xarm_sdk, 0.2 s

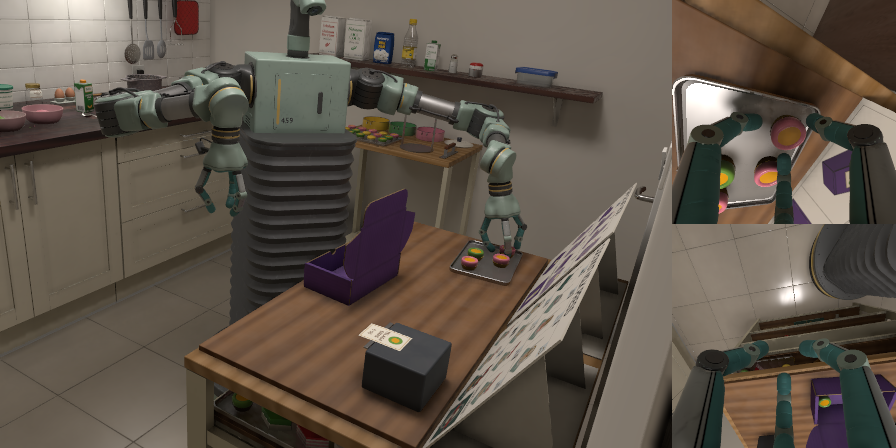R 458 -271 992, 0 0 -100, 0 100 0, 42, tips 0 -29 147, 25 14 147, -25 15 147. L 504 469 859, 19 17 -97, -9 98 16, 57, tips 0 37 147, 31 -18 146, -32 -18 146. Base. Camera 1695 -468 1454, -87 33 -37, 32 94 8
right.set_servo_cartesian([458.3, -271.1, 991.5, 180.0, 0.1, -180.0])
right.set_gripper_position(248)
right.move_thumb(0.0, -28.5, 146.9)
right.move_index(25.0, 13.9, 146.7)
right.move_middle(-25.1, 14.7, 146.6)
left.set_servo_cartesian([504.0, 469.1, 859.0, 170.7, 11.8, -176.7])
left.set_gripper_position(340)
left.move_thumb(0.0, 37.0, 146.6)
left.move_index(31.0, -18.1, 146.1)
left.move_middle(-31.5, -18.1, 146.1)
base.move(0.0, 0.0, 0.0)

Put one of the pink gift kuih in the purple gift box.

right.set_servo_cartesian([458.5, -270.7, 991.5, 180.0, 0.1, -180.0])
right.move_thumb(0.0, -28.3, 147.1)
right.move_index(24.7, 13.9, 146.7)
right.move_middle(-24.7, 14.3, 146.6)
left.set_servo_cartesian([504.2, 469.6, 858.3, 170.6, 11.9, -176.7])
left.set_gripper_position(222)
left.move_thumb(0.0, 25.0, 146.7)
left.move_index(22.1, -12.1, 147.0)
left.move_middle(-21.5, -13.1, 147.1)
base.move(0.0, -0.3, 0.0)
